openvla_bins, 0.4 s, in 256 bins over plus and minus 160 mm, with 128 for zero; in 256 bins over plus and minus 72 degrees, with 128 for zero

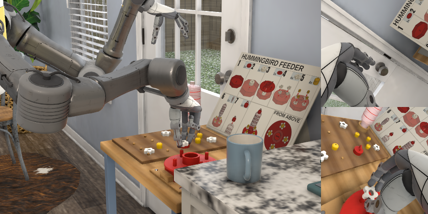R 62 91 1324, 1 97 25, 51 -22 83, 25, tips 15 29 134, 25 70 136, 7 69 135, -11 47 60. L 35 -255 1777, 13 84 52, -96 23 -13, 104, tips 9 10 133, 25 -112 135, 6 -113 135, -11 -113 131. Base. Camera 508, -1 -97 -25

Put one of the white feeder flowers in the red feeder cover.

128 128 127 128 128 128 25 127 128 129 128 128 128 128 128 128 128 128 128 128 128 128 128 128 128 255 128 128 128 128 128 128 128 128 128 128 128 128 128 128 128
